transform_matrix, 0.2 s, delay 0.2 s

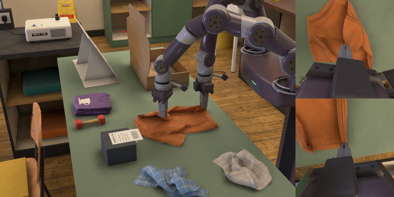R 322 -50 42, -3 -1 -100, 15 -99 1, 3. L 513 31 53, -2 0 -100, -50 -87 1, 3. Base. Camera 678 1335 815, -7 -88 -47, -100 8 -1
right matrix: 0.988 0.149 -0.028 0.322 0.149 -0.989 -0.011 -0.050 -0.029 0.007 -1.000 0.042; gripper: 0.003
left matrix: 0.865 -0.501 -0.019 0.513 -0.501 -0.866 0.000 0.031 -0.017 0.009 -1.000 0.053; gripper: 0.003
base: 0.000 0.000 0.000

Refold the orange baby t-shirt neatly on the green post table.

right matrix: 0.988 0.150 -0.028 0.321 0.150 -0.989 -0.009 -0.039 -0.029 0.005 -1.000 0.035
left matrix: 0.756 -0.654 -0.014 0.523 -0.654 -0.756 0.000 0.049 -0.010 0.009 -1.000 0.044; gripper: 0.002
